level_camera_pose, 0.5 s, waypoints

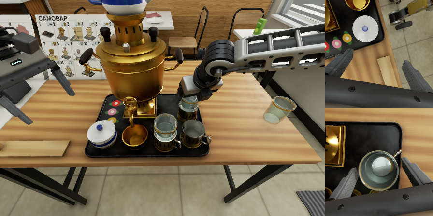R 99 337 374, -12 91 40, 96 1 28, 88. L -276 243 248, 22 97 -13, -49 0 -87, 100. Base. Head 0 46. Camera 439, 0 72 69, 100 0 0
R525584344488591540596501528088 L431561312522597487451500413100 B500500500 E500500

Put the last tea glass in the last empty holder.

R527576341488591540596501528088
